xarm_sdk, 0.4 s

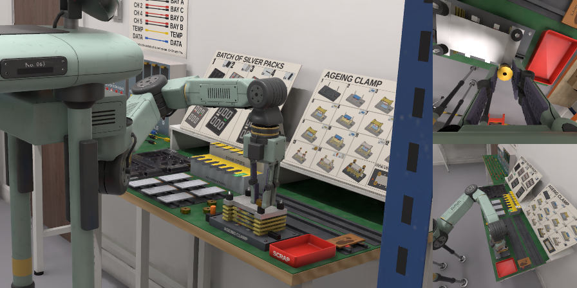R 569 -145 914, 0 0 -100, 27 -96 0, 25. Base. Camera -547 -1298 1424, 63 74 -23, 77 -64 4
arm.set_servo_cartesian([568.7, -144.7, 914.3, 179.8, -0.2, 15.7])
arm.set_gripper_position(174)
base.move(0.0, 0.0, 0.0)

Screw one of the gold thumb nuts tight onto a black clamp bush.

arm.set_servo_cartesian([569.1, -144.6, 913.2, 180.0, 0.0, -42.3])
arm.set_gripper_position(119)
base.move(-0.2, 0.2, 0.0)
